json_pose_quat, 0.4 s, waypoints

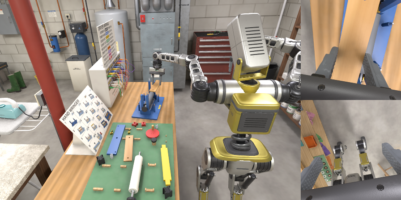R 395 -80 361, 0 0 -100, 0 -100 0, 110. L 469 481 222, -22 5 -97, 20 98 0, 47. Base. Camera -823 382 833, 86 10 -50, 10 -99 -4
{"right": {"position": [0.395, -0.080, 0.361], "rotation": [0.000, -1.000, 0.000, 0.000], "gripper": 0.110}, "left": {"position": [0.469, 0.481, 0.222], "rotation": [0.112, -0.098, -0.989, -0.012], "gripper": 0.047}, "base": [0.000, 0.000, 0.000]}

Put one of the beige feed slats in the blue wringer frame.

{"right": {"position": [0.395, -0.081, 0.362]}, "left": {"position": [0.479, 0.482, 0.137], "rotation": [0.108, -0.091, -0.990, -0.013], "gripper": 0.036}}
